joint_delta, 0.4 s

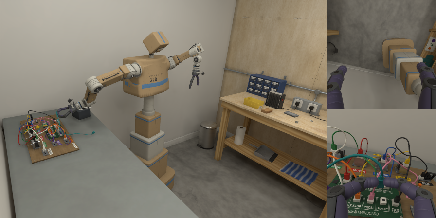R joints -34 81 -92 98 -28 -81 -32, -274 -724 125, -31 -90 -31, -95 27 18, 6, tips 0 -12 130, 0 11 131. L joints 130 40 -104 123 -83 32 -99, 313 262 295, 0 0 -100, 0 -100 0, 126, tips 0 75 146, 0 -74 147. Torso joints 633. Base. Camera 1183 -1415 814, -54 75 -38, 80 60 6

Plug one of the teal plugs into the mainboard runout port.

R462351591288458518579494t500515490i500475482 L500499500499500499500500 B500500500
